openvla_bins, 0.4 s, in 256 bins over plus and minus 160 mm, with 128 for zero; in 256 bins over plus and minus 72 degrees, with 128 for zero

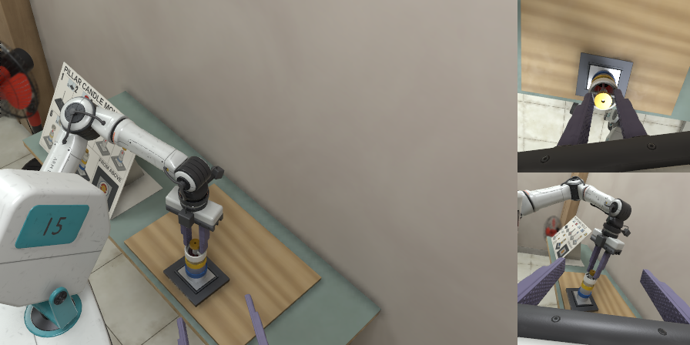R -84 277 1046, -26 -65 71, 95 -32 5, 128. L -159 178 1343, -6 68 73, 89 38 -27, 35. Camera 1291, 6 -67 -74

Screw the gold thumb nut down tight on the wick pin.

128 128 128 128 128 128 255 128 128 128 134 70 66 70
